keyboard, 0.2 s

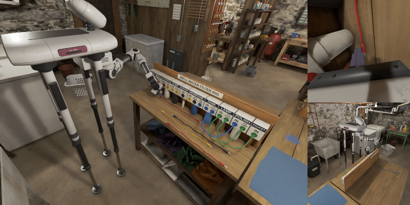R 97 738 1139, 41 85 34, -63 53 -57, 0. Base. Camera 1625, 2 59 81, 100 -4 0

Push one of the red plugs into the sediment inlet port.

> a12 f1 s10 k5 j6
